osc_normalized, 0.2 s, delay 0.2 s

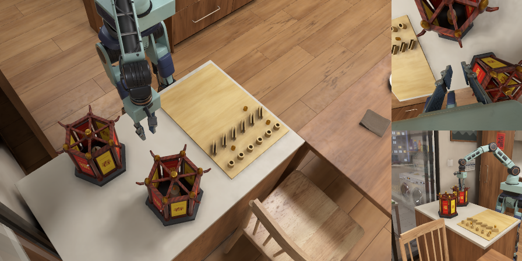R 532 -314 248, 2 0 -100, 1 -100 0, 30. Base. Camera 1043 -599 1190, -37 37 -85, 66 75 4

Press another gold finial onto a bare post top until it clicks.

[0.134, 0.237, -0.128, 0.006, -0.017, 0.000, 0.57, 0.000, 0.000, 0.000]
